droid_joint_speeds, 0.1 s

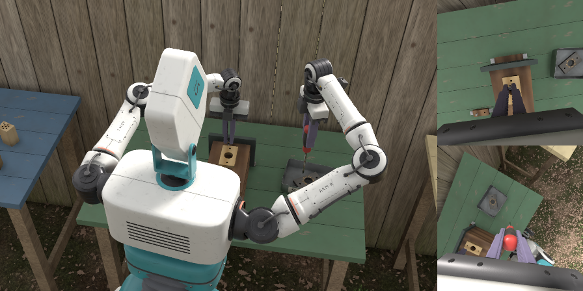R joints 128 50 -101 92 -65 108 -75, 440 -290 363, 0 -1 -100, -89 -46 0, 29. L joints 104 0 -104 56 -71 87 61, 544 -7 193, -1 0 -100, 14 -99 0, 10. Torso joints 330. Base. Camera -804 -384 1489, 69 21 -69, 30 -95 0

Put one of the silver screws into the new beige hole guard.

[0.00, 0.00, 0.00, -0.01, 0.00, 0.00, -0.01, 1.00, -0.09, -0.06, -0.03, -0.10, -0.04, -0.05, -0.04, 1.00, 0.000, 0.000, 0.000, 0.00]
